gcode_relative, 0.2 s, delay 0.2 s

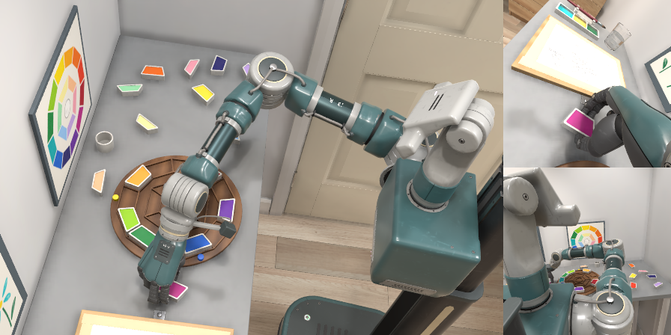R 503 175 20, -1 0 -100, 20 98 0, 33, tips 15 22 124, 23 70 125, 6 70 125, -10 40 66, -21 39 60. Base. Camera 359 693 1181, 2 -60 -80, -98 -19 11

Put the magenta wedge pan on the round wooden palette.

G91 G1 X0.0 Y0.0 Z0.0 A0.0 B0.0 C0.0 S15.7
M100 (thumb) 0.5 8.7 -2.6
M100 (index) -0.2 -4.5 -1.3
M100 (middle) 0.0 -3.7 -1.8
M100 (ring) 0.0 0.0 -1.0
M100 (little) 0.5 0.0 -1.0
